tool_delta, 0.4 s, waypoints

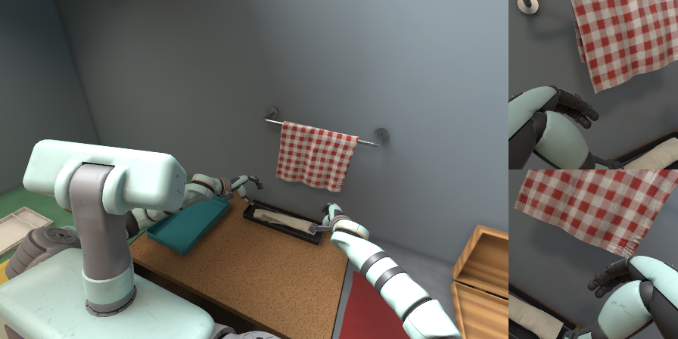R 239 582 610, -21 84 50, 39 -40 83, 52, tips 13 7 105, 18 72 105, 4 72 105. L 27 565 706, 67 74 4, -39 41 -82, 52, tips 13 -7 105, 18 -72 105, 3 -72 105. Base. Camera 1559, 2 55 84, 100 -4 0

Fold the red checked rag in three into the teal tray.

R460504445497505499501t500499500i500501500m500501500 L505497483502507501501t500500500i500500500m500500500 B500500500
